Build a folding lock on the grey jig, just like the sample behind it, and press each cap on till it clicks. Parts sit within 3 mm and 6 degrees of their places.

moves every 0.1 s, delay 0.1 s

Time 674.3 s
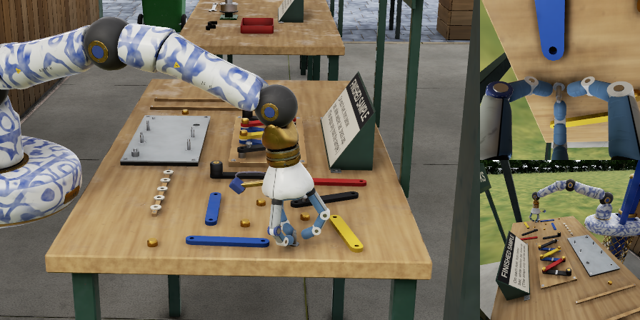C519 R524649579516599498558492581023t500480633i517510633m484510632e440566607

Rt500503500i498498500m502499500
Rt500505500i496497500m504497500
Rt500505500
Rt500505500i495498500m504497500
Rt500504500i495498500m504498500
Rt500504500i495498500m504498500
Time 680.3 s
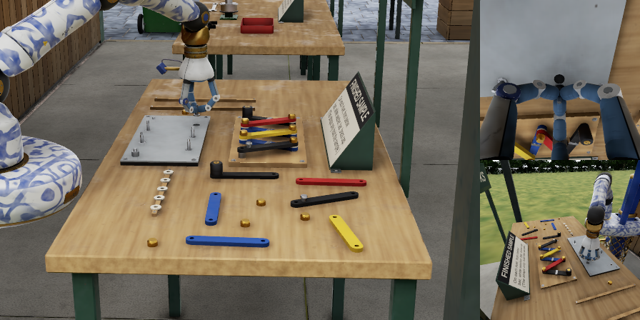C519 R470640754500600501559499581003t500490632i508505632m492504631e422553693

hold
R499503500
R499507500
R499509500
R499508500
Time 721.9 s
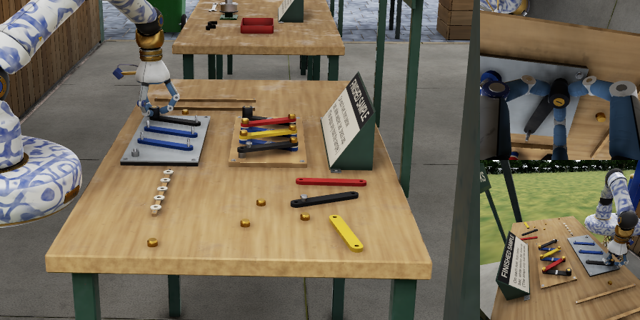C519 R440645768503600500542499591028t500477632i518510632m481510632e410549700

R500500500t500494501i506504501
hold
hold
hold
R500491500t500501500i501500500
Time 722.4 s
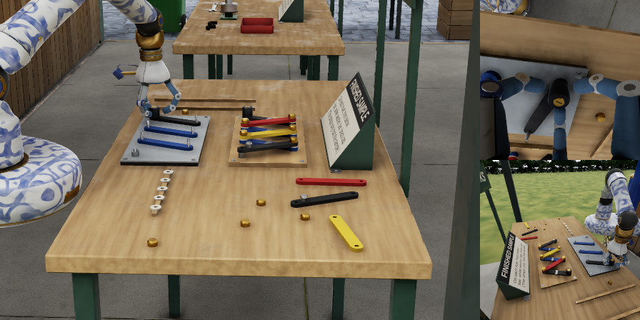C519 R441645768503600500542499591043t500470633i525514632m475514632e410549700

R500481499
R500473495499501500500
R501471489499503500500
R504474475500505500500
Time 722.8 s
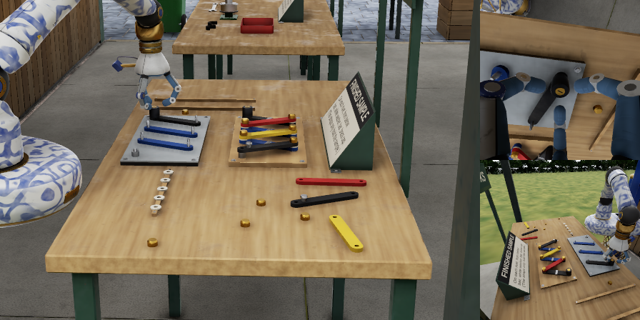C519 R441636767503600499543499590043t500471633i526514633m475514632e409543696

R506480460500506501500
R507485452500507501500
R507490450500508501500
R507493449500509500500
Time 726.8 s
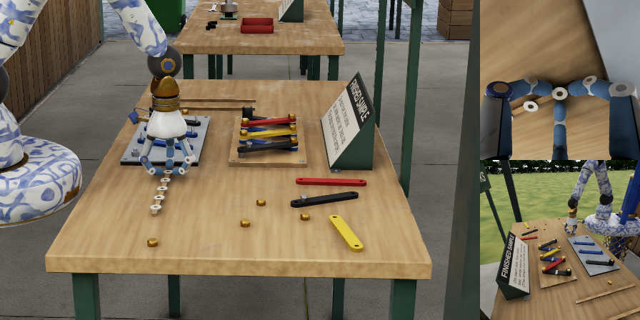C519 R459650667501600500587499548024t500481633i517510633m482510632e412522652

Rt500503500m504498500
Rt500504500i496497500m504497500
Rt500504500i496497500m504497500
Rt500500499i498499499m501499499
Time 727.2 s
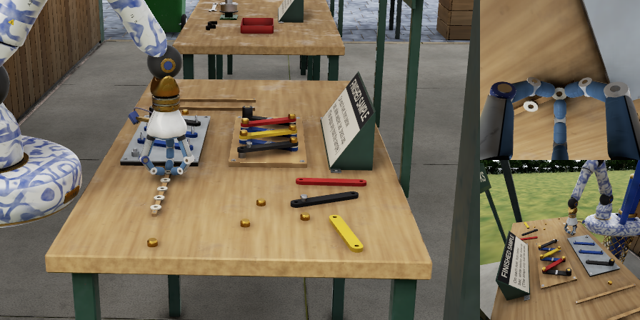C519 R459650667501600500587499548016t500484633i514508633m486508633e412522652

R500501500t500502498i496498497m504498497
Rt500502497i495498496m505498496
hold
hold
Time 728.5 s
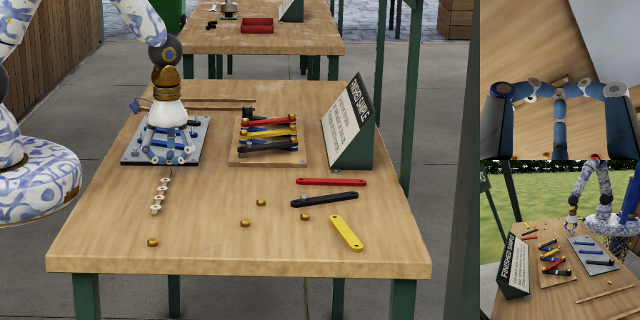C519 R460642672501600500587499548016t500484632i513507632m486508632e408520653

R512485540
R512489543
R512493542
R511497539
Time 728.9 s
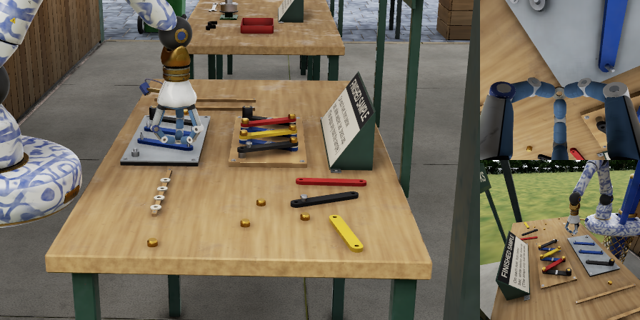C519 R464637689501600500587499548016t500484632i513507632m486508632e410522660

R509500534
R508502528
R506504521
R504506514
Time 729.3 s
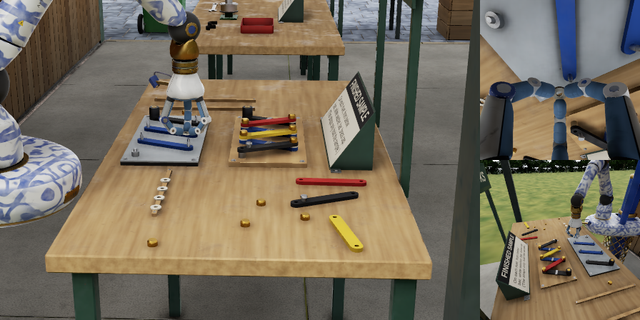C519 R467638701501600500587499548016t500484632i513507632m486508632e413525665

R502506508
R501503503
hold
R500500500
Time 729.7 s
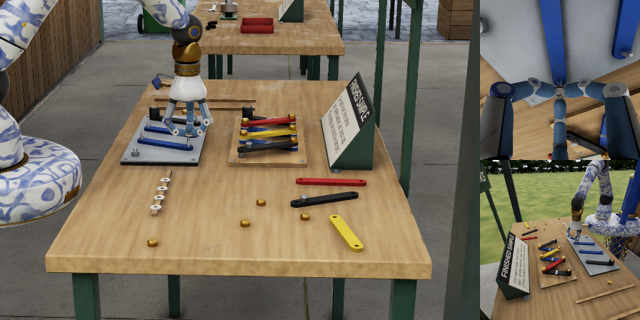C519 R468640704501600501587499548016t500484632i513507632m486508632e415528668

R500500500
hold
R500503500
R500505501
R500505501
R499504500
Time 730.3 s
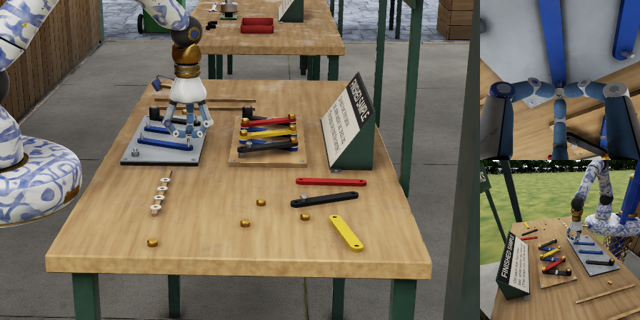C519 R468641705501600501587499548016t500484632i513507632m486508632e415528668

R499505499
R500506500
R501507500
R500507500
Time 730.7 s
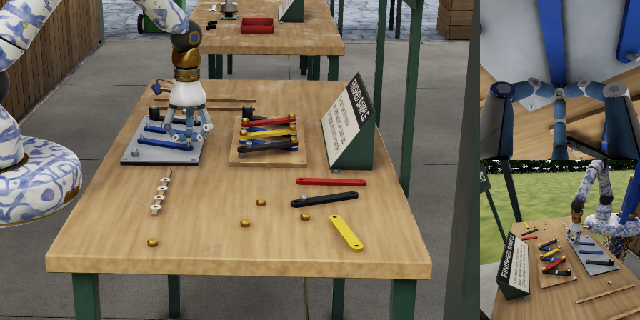C519 R468644705501600501587499548016t500484632i513507632m486508632e416529669

R500508500
R500507500
R500504500
hold
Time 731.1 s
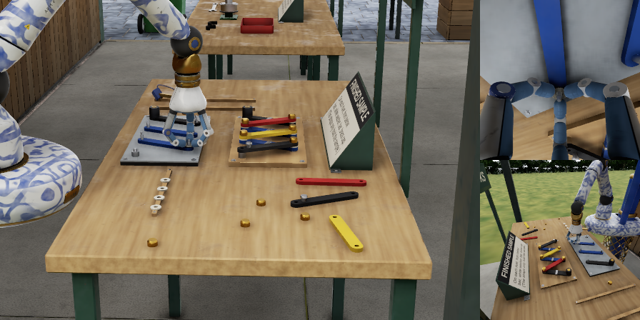C519 R468647705501600501587499548016t500484632i513508632m486508632e417531669

hold
Rt500502499i497497498m503497498
Rt500501500i499499500m501499500
Rt500499500i501500500m499500500
Ri501501500m499501500
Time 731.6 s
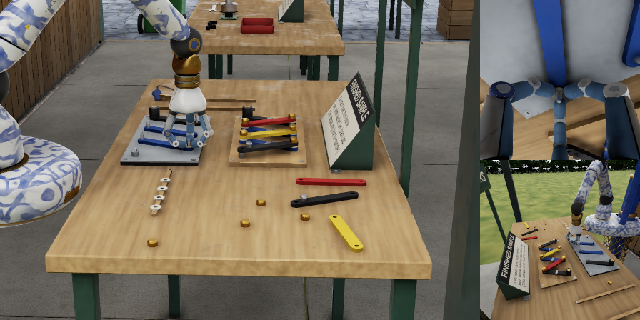C519 R468647705501600501587499548016t500483632i513508632m486508632e417531669

Rt500497500i502502500m498502500
Rt500495500i505503500m496503500
Rt500493500i508504500m493504500
hold
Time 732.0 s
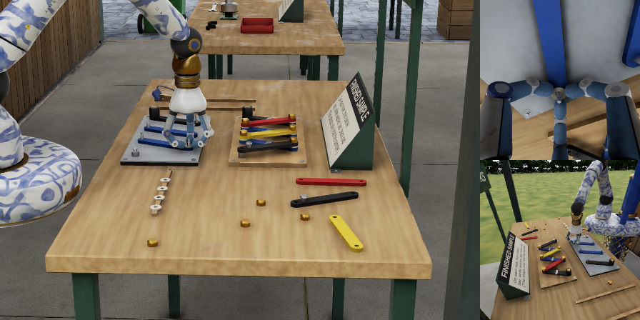C519 R468647705501600501587499548023t500479632i515510632m484510632e418531669

hold
hold
hold
hold
hold
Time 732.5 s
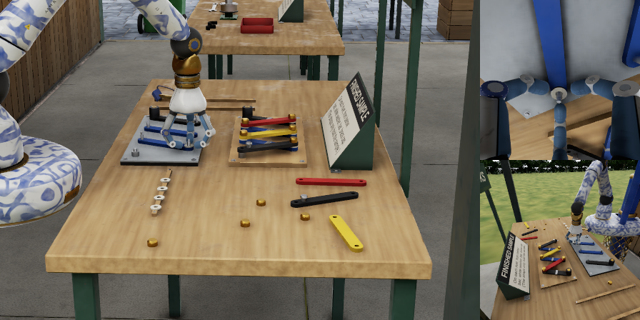C519 R468647705501600501587499548034t500475632i521512632m479513632e418531669

R500491500
R500483498
R497479490
R495480480
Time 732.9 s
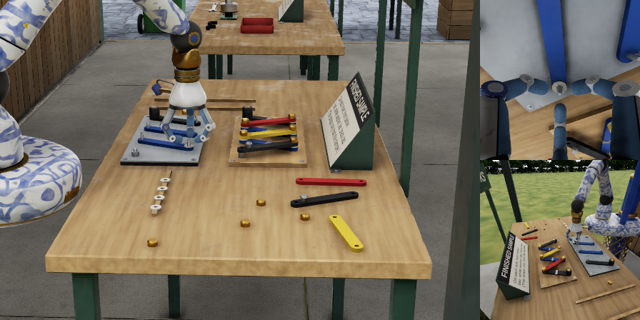C519 R467641703501600501587499548034t500475632i521512632m479513632e415528667

R493484467
R490489457
R489494452
R489497451
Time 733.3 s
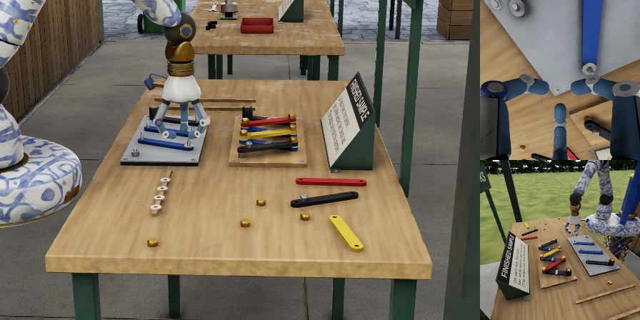C519 R464636686501600501587498548034t500475632i521512632m479513632e409521657

R489500452
R489501454
R490503458
R491505464
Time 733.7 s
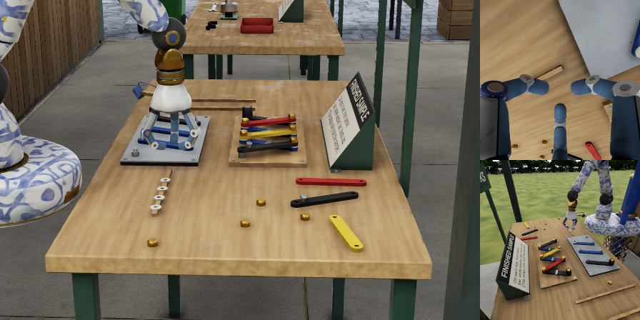C519 R461637666501600501587498549034t500475632i521512632m479513632e404517649

R493507471
R495508477
R497508484
R498508491
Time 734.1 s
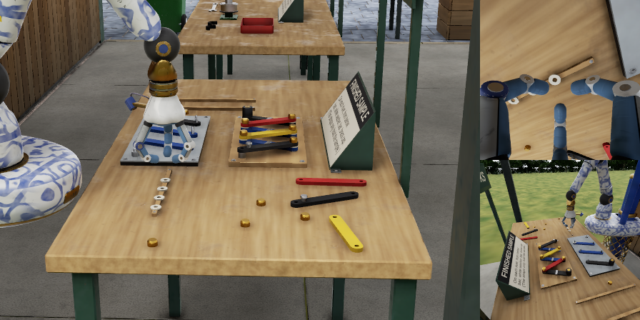C519 R459640655501600501587499548034t500475632i521512632m478513632e405517646

R499505496
hold
hold
hold
R500506501
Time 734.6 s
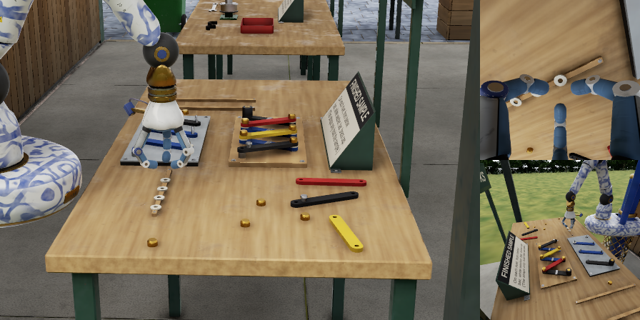C519 R459641654501600500587499548034t500475632i521512632m478513632e405518645

R501513501
R501516501
R500516500
R499513500
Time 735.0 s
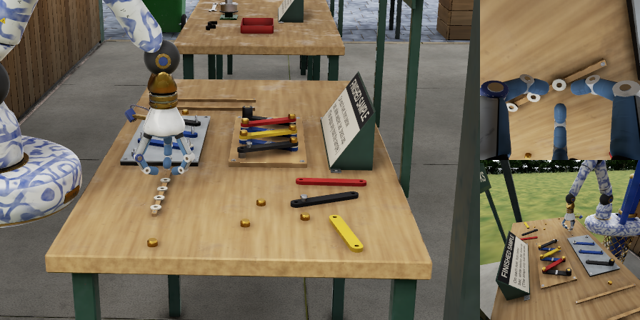C519 R459646655501600500587499548034t500475632i521512632m478513632e409519646

R500509500
R500505500
hold
hold
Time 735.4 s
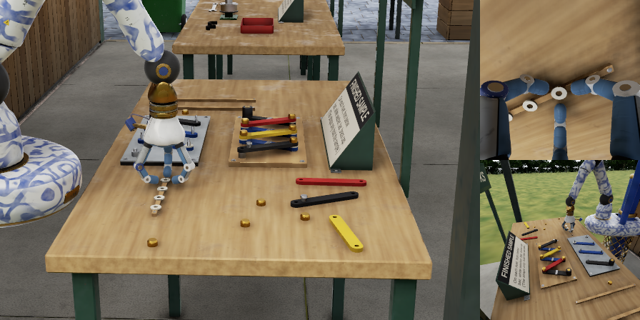C519 R459650655501600500587499548034t500475632i521512632m478513632e412521646

Ri501500501
Rt500504500i498499500m502499500
Rt500506500i496498500m504497500
Rt500505500
Rt500504500i496498500m504497500
Rt500503500i496498500m504498500
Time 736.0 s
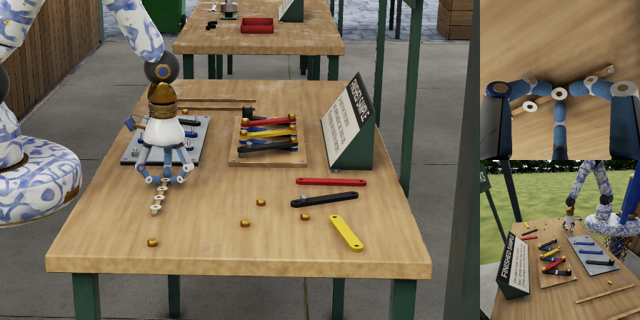C519 R459650655501600500587499548026t500480632i518511632m481511632e412521646

Rt500503500m504498500
Rt500503500i497498500m504498500
Rt500503500i497498501m504498500
Rt500504500i497498501m504498500
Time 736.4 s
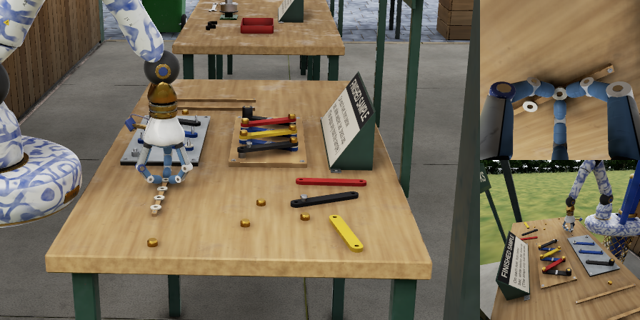C519 R459650655501600500587499548017t500484633i515509632m486508632e412521646

Rt500500499i500499499m501499499
Rt500502498i497498497m504498497
Ri496498496m504497496
Ri496498498
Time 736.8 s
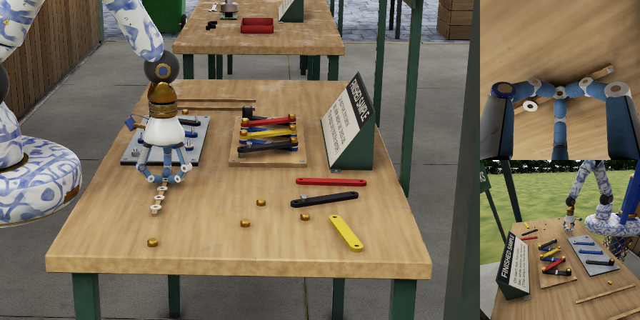C519 R459650655501600500587499548016t500484632i514508632m487508632e412521646

hold
R500500500m503498498
hold
hold
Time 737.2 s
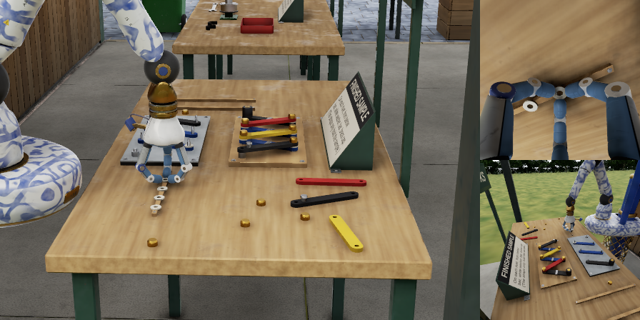C519 R459650655501600500587499548016t500484632i514508632m487508632e412521646

hold
R500492501
R499483503500499500500
R496478512500496499500
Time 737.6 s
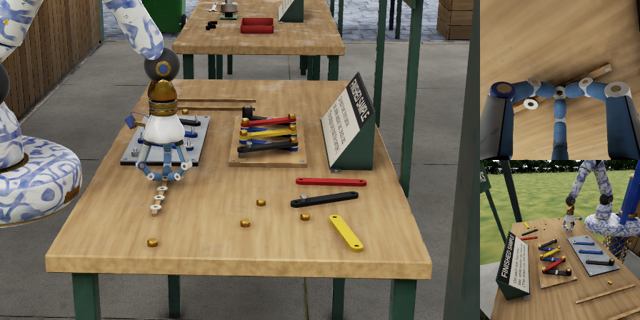C519 R459648655501600500587499549016t500484632i514508632m487508632e411521646

R494478523500492500500
R491480536500489500500
R488484545500486500500
R486488549500485501500
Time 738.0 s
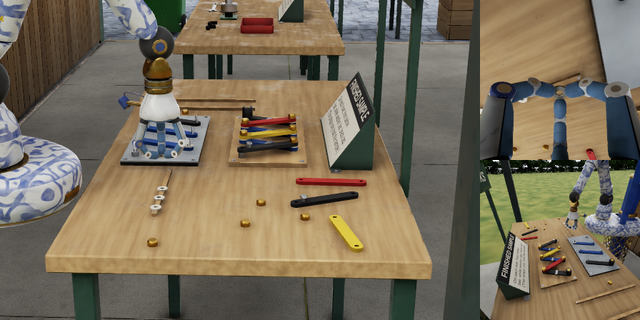C519 R454638669502600500578498562016t500484632i514508632m487508632e401516650

R486491550500484501500
R487493551500483500500
R486495552500483500500
R486498551501484500500
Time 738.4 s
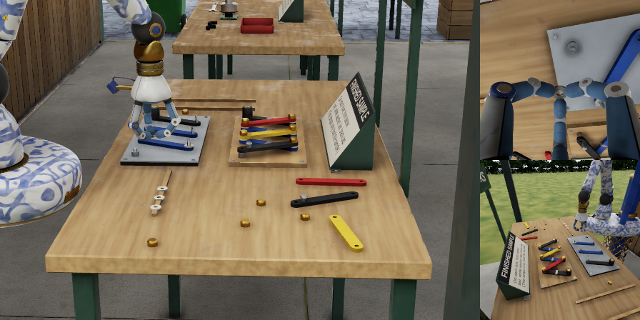C519 R447635691502600500561499579016t500484632i514508632m487508632e400516656

R486500549501485500500
R488503544501486500500e504507520
R490505539501488500500
R491507531500492501500
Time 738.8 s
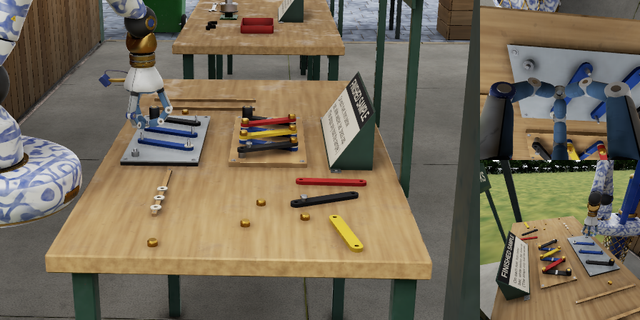C519 R441636709501600500545499589016t500484632i514508632m487508632e401518662

R493508523500494500500
R496509515501495500500
R498508508501497500500
R499505503
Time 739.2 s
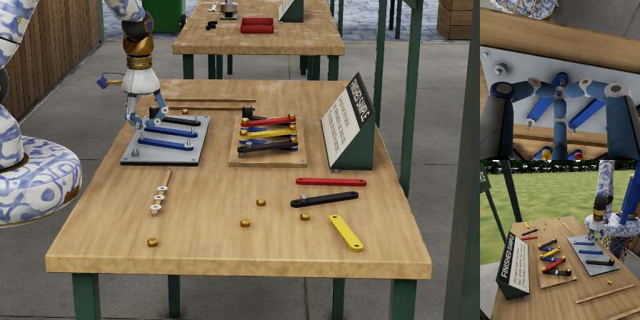C519 R438640718501600500536499593016t500484632i514508632m487508632e404522669

hold
hold
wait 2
R500501500
R500503501i496497497m502497499
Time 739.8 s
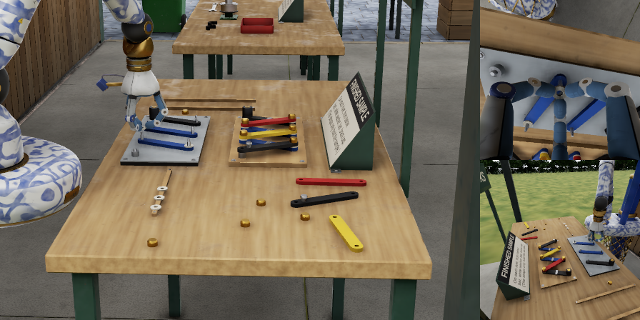C519 R438640718501600501536499593016t500484632i514508632m487508632e404522669

R500504501
R500504500
R499505499
R499506499
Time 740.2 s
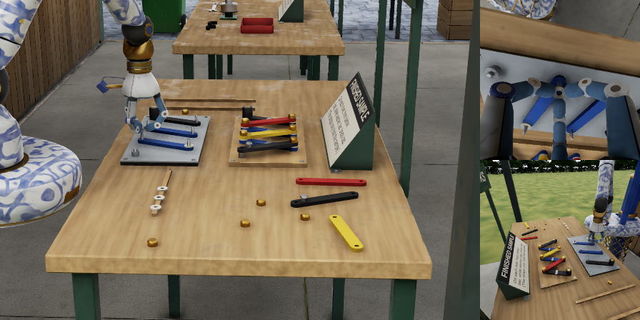C519 R438642718501600501536499593016t500484632i514508632m486507633e405523670

R500507500
R500508500m504498497
R500508500
R500507499
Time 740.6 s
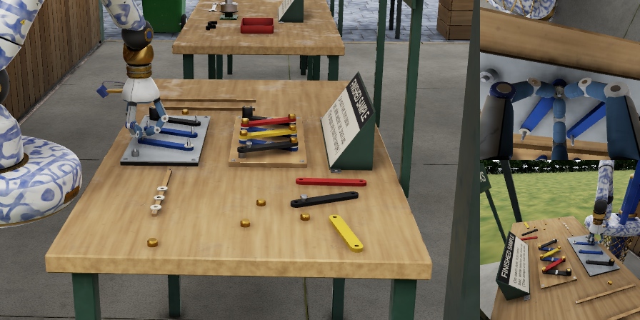C519 R438645718501600501536499593016t500484632i514507632m486507633e406524672

hold
R500501500
hold
hold
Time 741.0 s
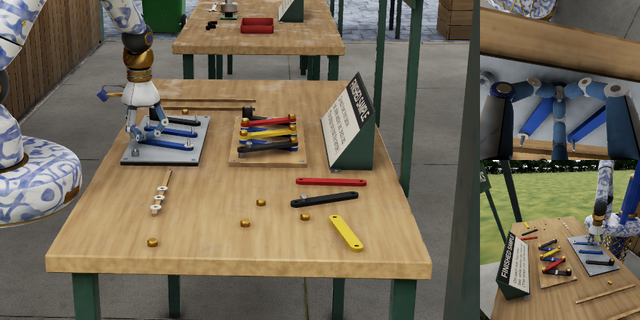C519 R438647718501600501536499593016t500484632i514507632m486507632e407525672

Ri498499498m503499498
Rt500501500i499500500m501500500
Rt500499500i501500500m499500500
Rt500498500i501501500m499501500
Rt500497500i502501500m498501500
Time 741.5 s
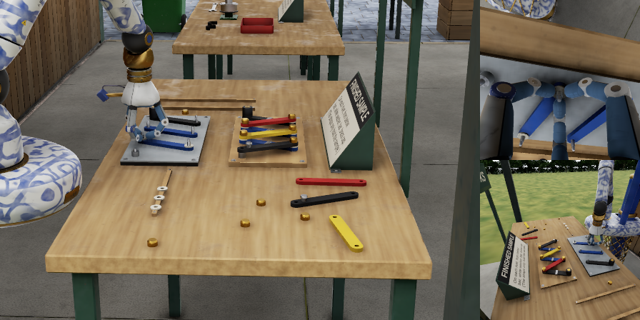C519 R438647718501600501536499593016t500483632i514508632m486507632e407525672

Rt500494500i506503500m494504500
Rt500493500i507504501m493504500
Rm494504500
hold
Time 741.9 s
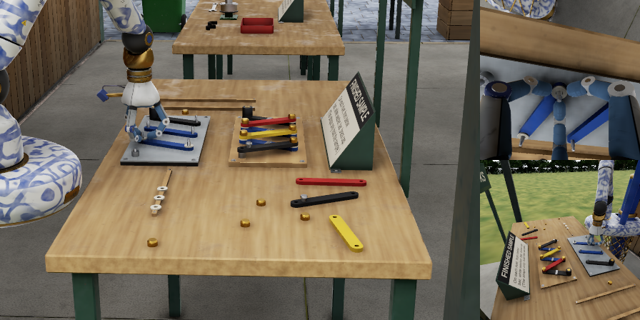C519 R438647718501600501536499593029t500477633i519511632m480511632e407525672

hold
hold
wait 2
R500491500
R500481498
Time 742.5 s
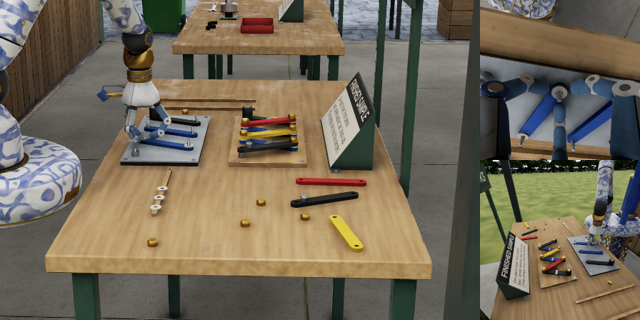C519 R438647718501600501536499593034t500475632i521512632m478512633e407525672

R502477488500503500500
R505478476500506501500
R508483464500509501500i500501500
R510488454500512500500
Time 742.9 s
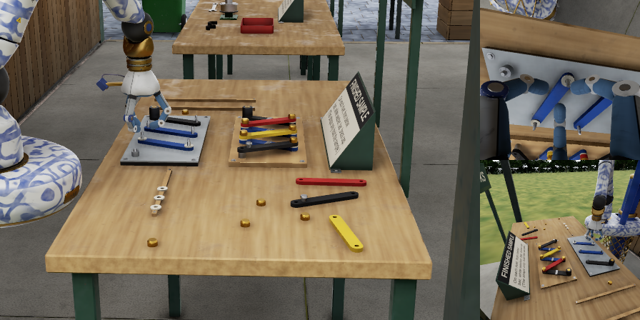C519 R439638713501600501540499591034t500475632i521512632m478512633e403520666

R511492449500514500500
R512494448500514500500
R512497448499515500500
R511498448499516500500
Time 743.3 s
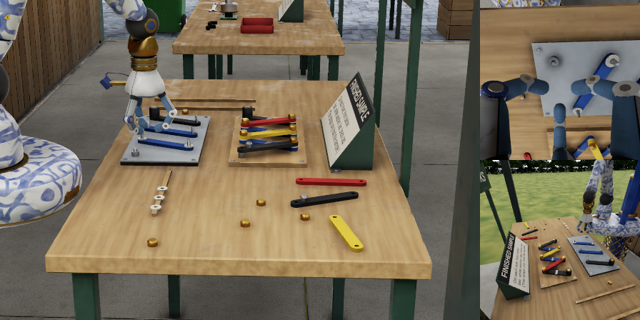C519 R446634690501600502560498580034t500475632i521513633m478512633e397515654

R511500448499515500500
R511501448499515500500
R511503448499515500500
R511504450499514500500
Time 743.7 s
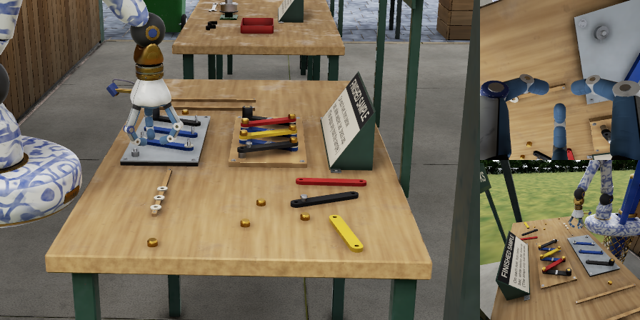C519 R451634670501600501575499567034t500475632i521513633m478512633e397514649

R510506454499512500500
R509507460499510500500
R507508468500508500500
R505509475500506500500
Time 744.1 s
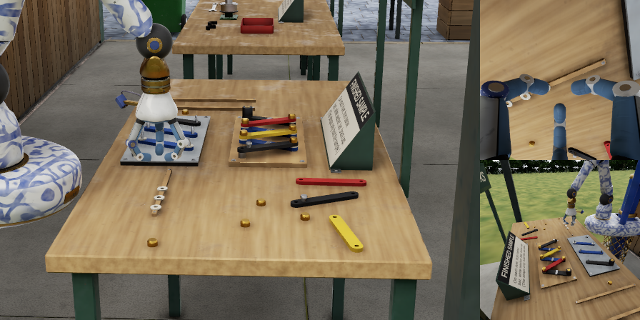C519 R456637648501600500586499550034t500475632i521513633m478512633e401516643

R503510483499504500500
R502509491499503499500
R501506497
hold
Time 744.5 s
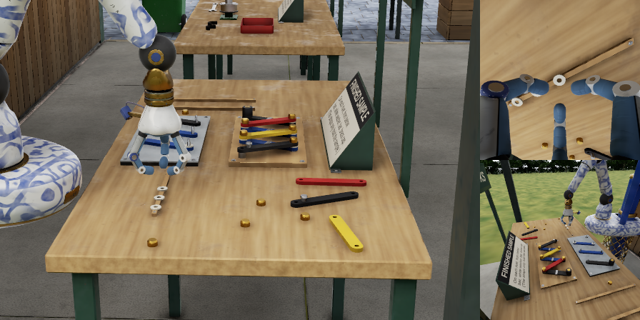C519 R458641642501600500589499545034t500475632i521513633m478512633e404517641

hold
hold
R500506500
R500513500500500501500
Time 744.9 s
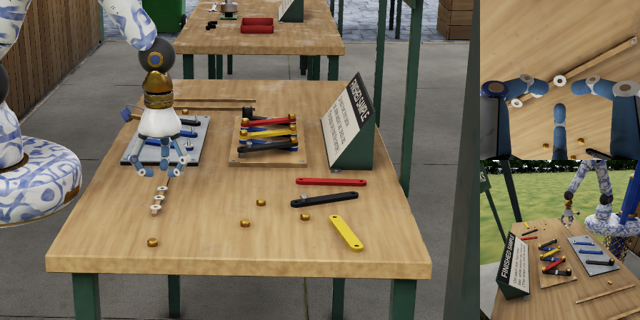C519 R458642642502600500589499545034t500475632i521513633m478512633e405517642

R500516500
R500515501
R500512500
R500509500
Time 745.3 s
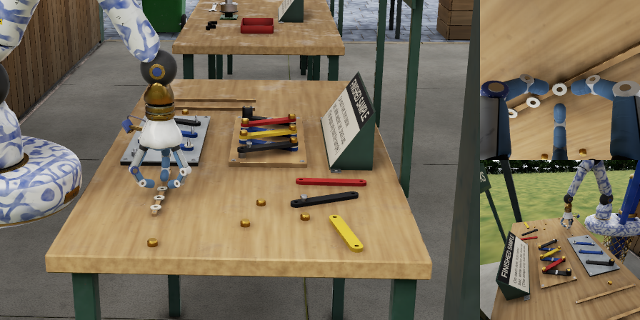C519 R458649642500600500589500545034t500475632i521513633m478512633e411520642

R500505500
hold
hold
Rt500503500i498498500m502499500
Rt500505500i496497500m504498500
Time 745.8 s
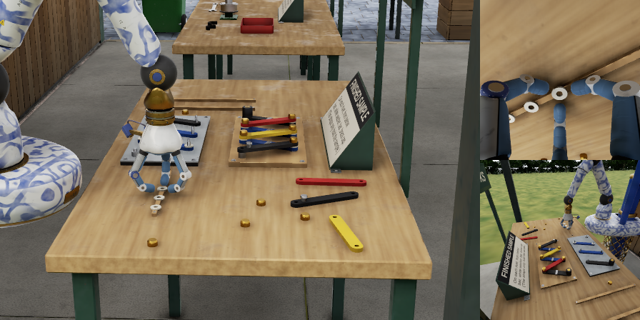C519 R458650642501600500589499545034t500475632i521513632m478512633e412521642

Rm504498500
Rt500504500i496498500m504498500
Rt500503500i496498500m504498500
Rt500503500i496498500m504498500
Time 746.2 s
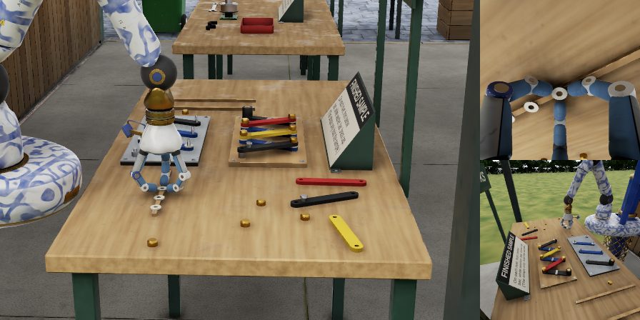C519 R458650642501600500589499545024t500480633i517510632m482510633e412521642

Rt500503500i496498500m504498500
Rt500504500i496498500m504498500
Rt500504500i496498500m504497500
Rt500499500i499500500m501500500
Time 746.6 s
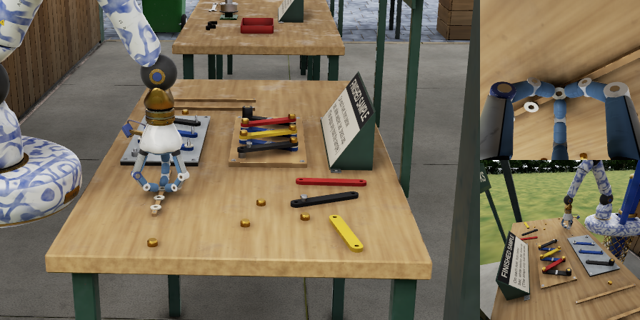C519 R458650642501600500589499545016t500484633i513508633m486508633e411521642

Rt500501498i497498497m503498497
Rt500503497i495497496m505497496
Ri496497497
hold
hold
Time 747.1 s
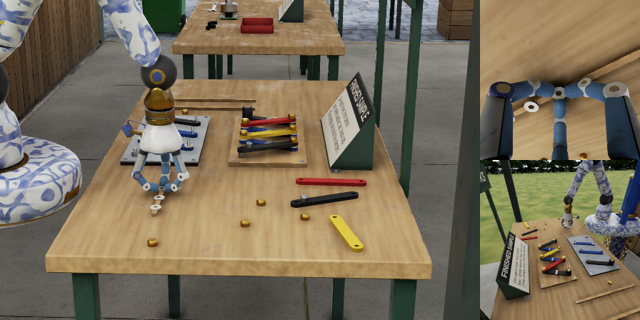C519 R458650642501600500589499545016t500483632i513508632m486508633e411521642

Rm504497497
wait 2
R500492500
R500483503
R502479513
R504479524
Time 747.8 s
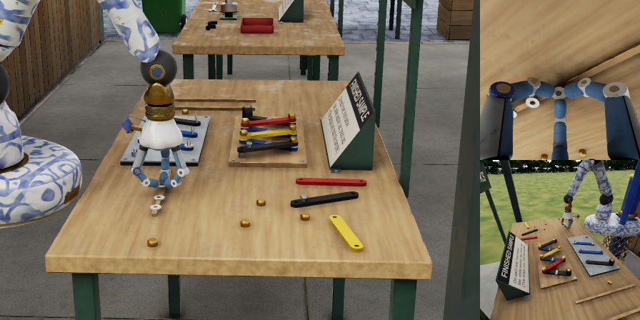C519 R458645643501600500589499545016t500483633i513507632m486508633e407518643

R506482536
R507485544
R509488549
R509490551
